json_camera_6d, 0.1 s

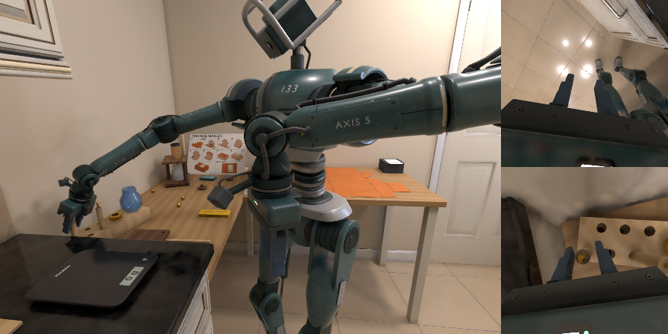R -623 208 889, -43 85 31, 14 -27 95, 37. L 36 154 422, 4 96 28, -29 -25 92, 37. Base. Camera 536, -3 -96 -28
{"right": {"position": [-0.623, 0.208, 0.889], "rotation": [-0.890, -0.457, 0.000, 0.140, -0.273, 0.952], "gripper": 0.037}, "left": {"position": [0.036, 0.154, 0.422], "rotation": [-0.957, 0.118, -0.265, -0.287, -0.254, 0.924], "gripper": 0.037}, "base": [0.000, 0.000, 0.000]}

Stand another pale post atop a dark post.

{"right": {"position": [-0.623, 0.208, 0.889], "rotation": [-0.888, -0.459, 0.007, 0.148, -0.273, 0.951], "gripper": 0.000}, "left": {"position": [0.036, 0.154, 0.422], "rotation": [-0.957, 0.118, -0.265, -0.287, -0.254, 0.924], "gripper": 0.037}, "base": [0.000, 0.000, 0.000]}
